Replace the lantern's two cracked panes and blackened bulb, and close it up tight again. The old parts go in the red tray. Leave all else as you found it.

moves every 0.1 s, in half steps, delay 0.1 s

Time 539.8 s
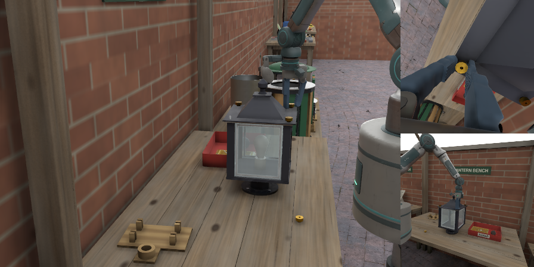C517 R579603653500600500401501517023e612470594

R506498507500628500500
R509498504500628500500
R510498502500626500500
R511498498500626500500
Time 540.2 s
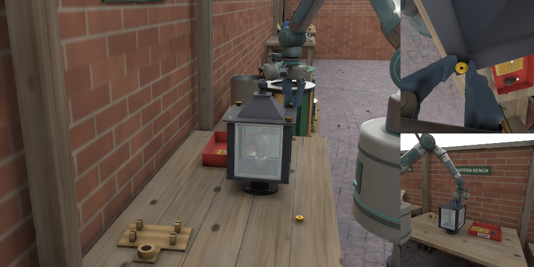C517 R581603655500600500450500587023e612471595

R512498497499626502500
R511498494500628502500
R512498492500624500500
R510498489498608500500
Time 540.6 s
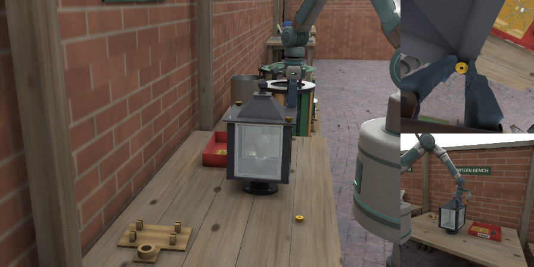C517 R583603655500600500534500594023e614470594

R506498490498584501510
R504498492500550500500
hold
hold
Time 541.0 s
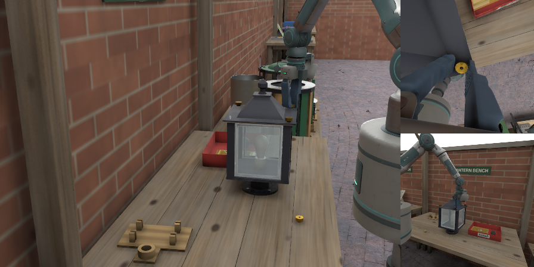C517 R584603654500600501575500567032e614470594

R498498496497496500500
R500498500498472499500
R499498504500442500500
R494498506500408500500
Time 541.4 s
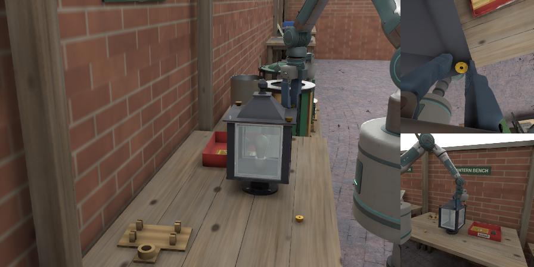C517 R584603654500600500570500571032e614470594

R491500502500388500500
R487498500502376499500
R485496498502374499500
R484498495502374500500
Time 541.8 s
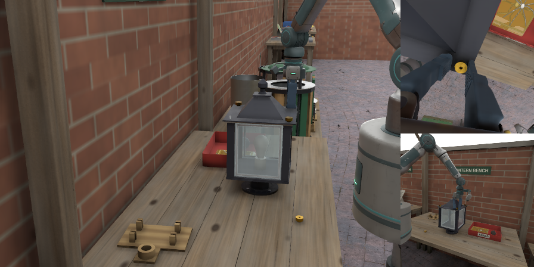C517 R582603656500600499494501600033e613471595

R487498492500376500500
R490496487500376500500
R493496485500376500500
R495496483501376501500
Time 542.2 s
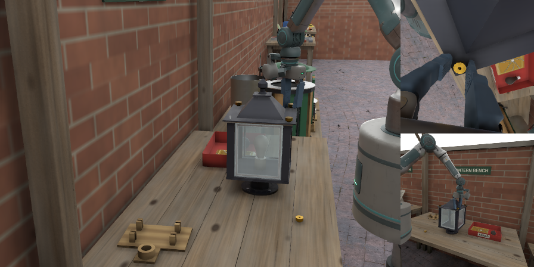C517 R579603654501600500420501560033e611471594

R496496481500376500500
R500496481500376500500
R502498482500376500500
R508498485500376500500
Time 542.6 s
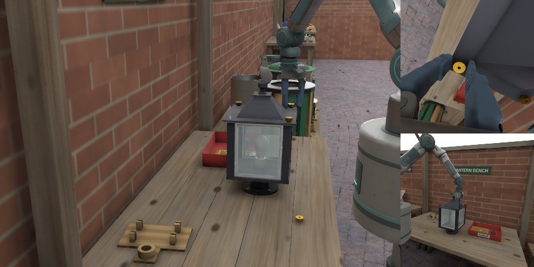C517 R578603651501600500403500477033e611470592

R511496487500376500500
R514498485501376498500
R514498488501376499500
R516496492502374499500
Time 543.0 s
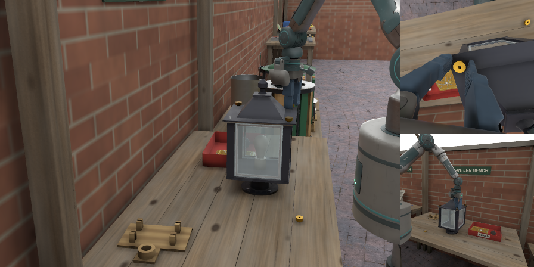C517 R580603649500600501455501411033e612468591

R518496495500374500500
R516496500500376500500
R516498503500376498500
R515498506501376498500
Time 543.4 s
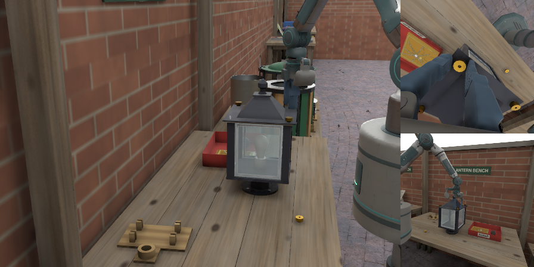C517 R583602649499600500539500408033e614468591

R513498510501376498500
R509496511503376500500
R505496511502378499500
R502496510502394499500
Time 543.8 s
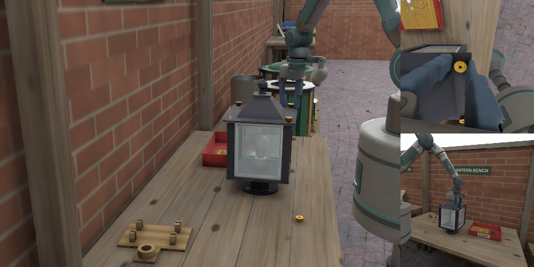C517 R585603651500600500592500461033e615468592

R499498506500418500487
R498498502500452500500
hold
R499498496
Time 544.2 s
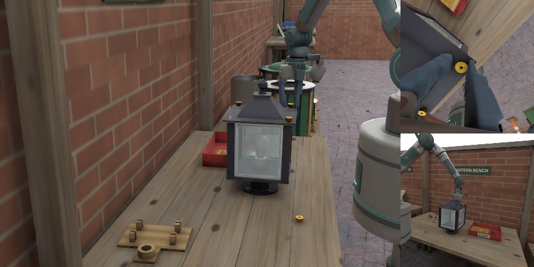C517 R585602653500600500598500520024e615469593

hold
hold
R500498492500530502496
R500498490500562502500
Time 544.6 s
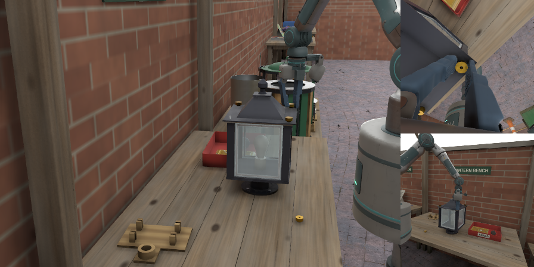C517 R585602653500600500599500514023e615469593

R498498486500594502500
R496498484500612502500
R493498485498624502500
R492498486499626503500
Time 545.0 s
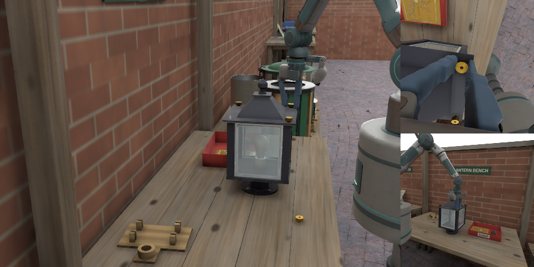C517 R584602651500600501583500444023e614468592

R489498488498626501500
R488498489499626501500
R486498492498626503500
R487498494499626504500
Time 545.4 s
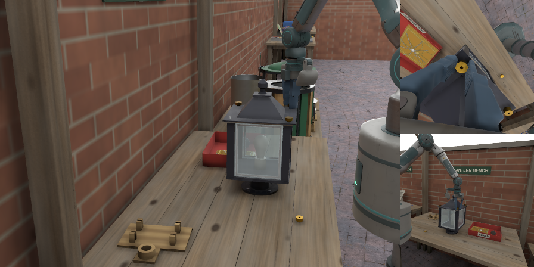C517 R582603650501600500511500401023e613468592

R486498497500626502500
R488498499500626502500
R490498501501626502500
R490498504499626503500
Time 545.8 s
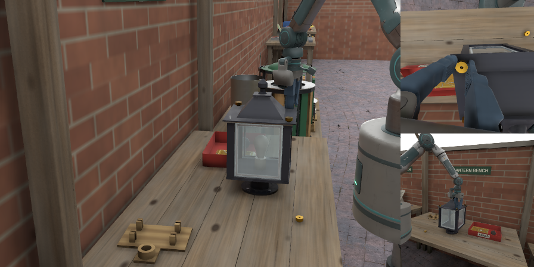C517 R580603650501600500431501428023e612469592

R493498504500626503500
R496498507501626503500
R497498507499626502500
R501498506500628502500
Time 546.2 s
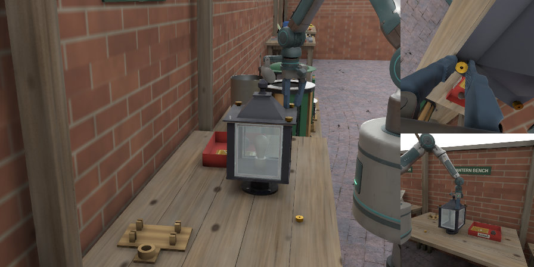C517 R579603653501600500400501506023e612470593

R502498506500628502500
R506498505500628500500
R508498502500626500500
R510498502500626500500
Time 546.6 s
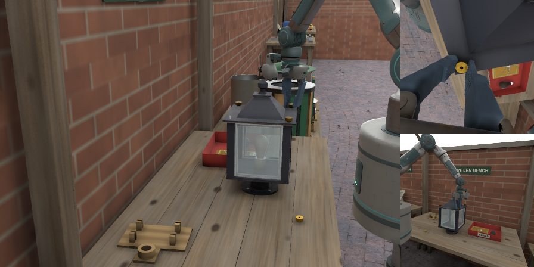C517 R580603655500600500440500580023e612471594

R511498498499628502500
R512498497499628502500
R511498494500628500500
R512498492498624500500
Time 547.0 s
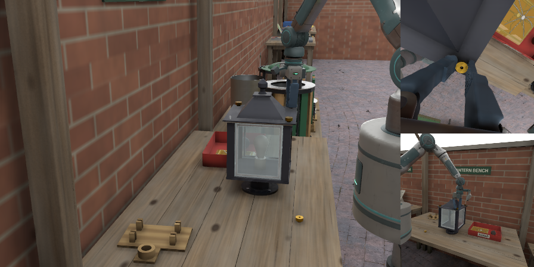C517 R583603655500600500524500597023e614470595

R508498490498606500500
R506498490498584501510
R504498492500550500500
hold
